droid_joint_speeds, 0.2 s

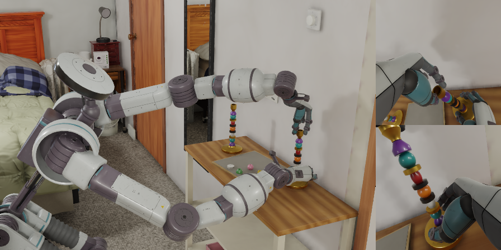R joints 94 21 -47 66 62 -35 49, 1048 7 859, 19 81 -56, 98 -15 12, 59, tips 22 19 153, 30 98 155, 6 98 155. L joints 142 -3 -99 30 71 -88 73, 1039 5 1074, 0 0 -100, -74 -67 0, 0, tips 5 -45 153, 39 -72 155, 9 -55 87. Torso joints 289. Base. Camera 370 -1829 1787, 10 93 -34, 99 -10 0

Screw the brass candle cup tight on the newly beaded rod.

[0.00, 0.00, 0.00, 0.00, 0.00, 0.00, 0.00, 0.52, 0.000, 0.000, 0.000, 0.000, 0.000, 0.000, 0.000, 0.000, 0.000, 0.00, 0.00, 0.00, 0.00, 0.00, 0.00, 0.00, 0.98, -0.032, 0.046, 0.007, 0.026, -0.044, 0.010, 0.000, 0.000, 0.000, 0.000, 0.000, 0.000, 0.00]
